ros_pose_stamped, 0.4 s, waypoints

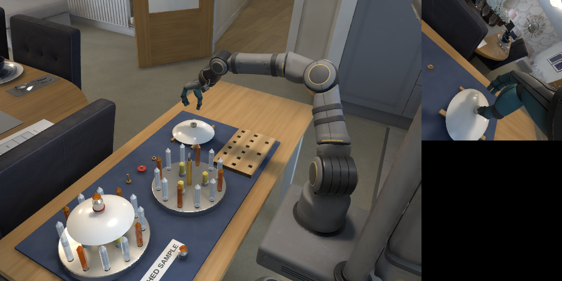R 588 -167 996, 1 -1 -100, 99 -11 1, 37, tips 12 14 105, 20 64 105, 6 64 106. Base. Camera 49 745 1607, 36 -72 -59, -88 -47 4
pose: {position: {x: 0.5877, y: -0.1671, z: 0.9960}, orientation: {x: 0.744, y: 0.668, z: -0.003, w: 0.007}}
gripper: {position: 0.0374}
thumb: {thumb_x: 0.0122, thumb_y: 0.0143, thumb_z: 0.1047}
index: {index_x: 0.0200, index_y: 0.0643, index_z: 0.1054}
middle: {middle_x: 0.0057, middle_y: 0.0641, middle_z: 0.1057}
base: {forward: 0.0000, left: 0.0000, turn_left: 0.000}

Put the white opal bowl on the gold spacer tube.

pose: {position: {x: 0.6102, y: -0.2104, z: 0.9140}, orientation: {x: 0.745, y: 0.668, z: 0.004, w: 0.001}}
thumb: {thumb_x: 0.0121, thumb_y: 0.0148, thumb_z: 0.1046}
index: {index_x: 0.0201, index_y: 0.0644, index_z: 0.1053}
middle: {middle_x: 0.0056, middle_y: 0.0634, middle_z: 0.1057}
base: {forward: -0.0001, left: 0.0000, turn_left: 0.000}
